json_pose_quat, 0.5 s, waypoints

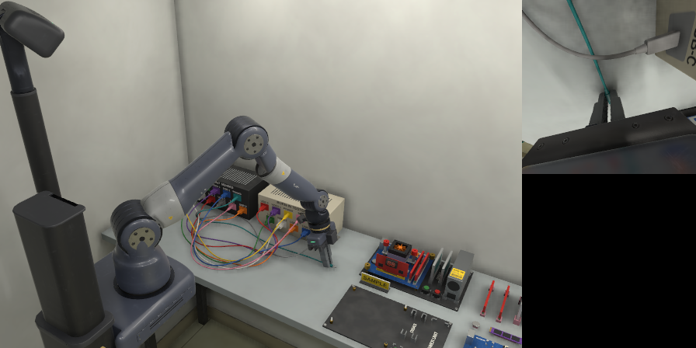R 519 -338 814, 0 -26 -97, 100 -1 0, 8. Base. Camera -652 -841 1825, 74 47 -48, 54 -84 -1
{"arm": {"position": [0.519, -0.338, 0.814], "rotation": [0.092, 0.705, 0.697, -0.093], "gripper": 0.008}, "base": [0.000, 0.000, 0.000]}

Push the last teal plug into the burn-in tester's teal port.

{"arm": {"position": [0.519, -0.338, 0.837], "rotation": [0.096, 0.667, 0.733, -0.088], "gripper": 0.000}}
